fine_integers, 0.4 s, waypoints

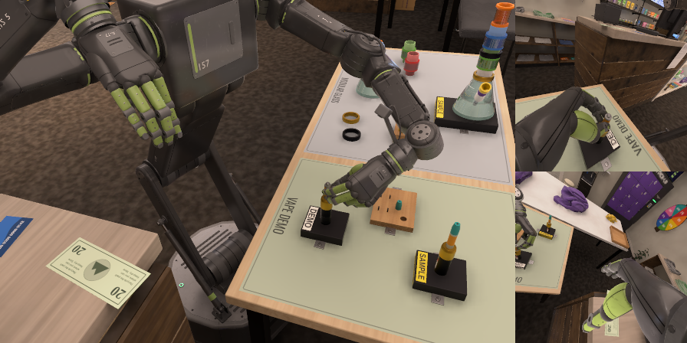R 341 -339 428, 0 0 -100, 100 0 0, 96, tips 15 -12 123, 21 106 124, 4 106 125, -13 107 122, -28 104 102. L 460 -18 127, -72 -17 -67, -22 97 -1, 5, tips 16 -35 124, 23 -56 125, 7 -54 124, -10 -42 56, -22 -41 51. Base. Camera 838 -587 738, -57 53 -63, 72 69 -7
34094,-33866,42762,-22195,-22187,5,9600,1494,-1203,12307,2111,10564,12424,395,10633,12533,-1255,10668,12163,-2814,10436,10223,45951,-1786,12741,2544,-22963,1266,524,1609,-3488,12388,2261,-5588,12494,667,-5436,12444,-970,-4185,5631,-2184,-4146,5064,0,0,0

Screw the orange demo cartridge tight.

34072,-33861,42768,-22191,-22187,2,9600,1492,-1200,12307,2112,10562,12425,393,10631,12533,-1256,10666,12164,-2815,10434,10224,45755,-1775,12611,1390,-23033,733,0,2222,-7874,9733,1888,-3253,11291,414,-3446,11237,-1071,-4277,5538,-2134,-4115,5074,-1,14,2
